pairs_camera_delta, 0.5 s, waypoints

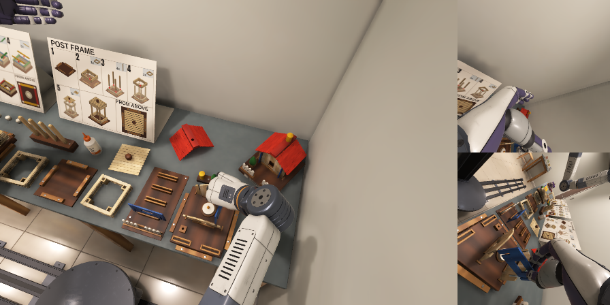R -13 115 663, 6 11 99, -96 -27 9, 1, tips 15 39 125, 23 55 125, 7 55 126, -10 40 63, -21 39 57. L -372 -277 441, 94 30 -18, -32 55 -77, 96, tips 15 12 123, 21 -106 124, 4 -106 125, -13 -107 122, -28 -104 102. Base. Camera 766, 3 -55 -83

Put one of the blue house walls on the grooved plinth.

R: position x=-2 y=+8 z=+13 rotation rx=+0.3 ry=-0.2 rz=-2.0 grip=-1 thumb thumb_x=+0 thumb_y=+4 thumb_z=-1 index index_x=+0 index_y=-1 index_z=+0 middle middle_x=+0 middle_y=-2 middle_z=-1 ring ring_x=+0 ring_y=+0 ring_z=+0 little little_x=+0 little_y=+0 little_z=+1 | L: position x=+0 y=+0 z=+0 | base forward=+0 left=+0 turn_left=+0.0
